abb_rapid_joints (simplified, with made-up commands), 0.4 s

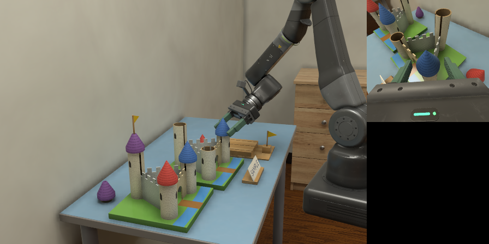R joints 15 29 108 76 57 52, 470 60 134, 43 73 -54, 86 -51 0, 72. Torso joints 374. Base. Camera -134 1216 566, 53 -79 -30, -84 -55 -3
MoveAbsJ [15.1,29.0,107.7,75.6,56.9,52.2], v10, fine, tool0;
g_MoveTo 72.2;
Set_torso [373.8];
Set_base [0.0,0.0,0.0];

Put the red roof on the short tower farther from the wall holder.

MoveAbsJ [20.3,24.2,102.1,66.0,64.8,61.6], v200, fine, tool0;
Set_base [0.0,-0.2,0.0];
